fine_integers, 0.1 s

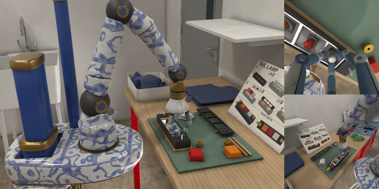R 373 100 61, 0 -1 -100, 35 -94 1, 23, tips 0 -19 146, 17 10 145, -17 9 145. Base. Camera 243 -1056 676, -1 93 -36, 100 0 -3
37290,9990,6098,30815,5486,-75,2296,0,-1913,14552,1717,1001,14545,-1698,947,14521,0,0,0

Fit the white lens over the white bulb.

37291,9981,6088,30816,5486,-75,2756,0,-2185,14646,1889,1096,14651,-1869,1031,14615,15,3,0
